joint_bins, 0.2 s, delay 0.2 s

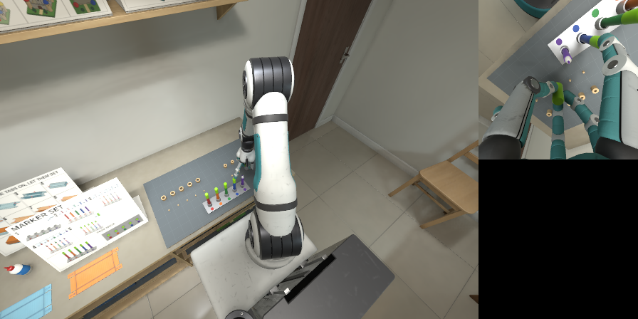R joints 27 38 118 0 24 -26, 462 -202 180, 0 0 -100, 100 0 0, 11, tips 0 -14 145, 89 -29 145, 8 11 146, -8 11 146, -100 -32 140. Torso joints 862. Base. Camera 4 145 1000, 50 -33 -80, -55 -84 0

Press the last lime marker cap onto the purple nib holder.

124 125 133 128 125 132 0 128 128 128 128 128 128 128 128 128 128 128 128 128 128 128 128 128 128 128
